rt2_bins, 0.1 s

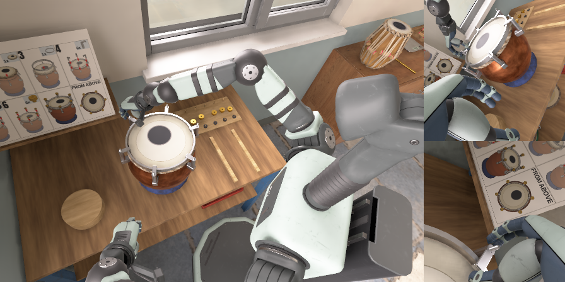R 652 -105 269, 0 0 -100, 100 -3 0, 45, tips 13 10 105, 20 68 106, 5 67 106, -8 34 52. L 397 242 322, -3 -1 -100, -51 86 0, 43, tips 13 -12 105, 20 -67 105, 5 -67 105, -8 -34 55. Base. Camera 246 316 1012, 13 -54 -83, -90 -42 13

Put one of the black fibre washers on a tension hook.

0 128 127 136 128 128 128 119 128 128 128 128 128 128 128 128 128 128 128 128 128 128 128 128 128 128 119 128 128 128 128 128 128 128 128 128 128 128 128 128 128 128
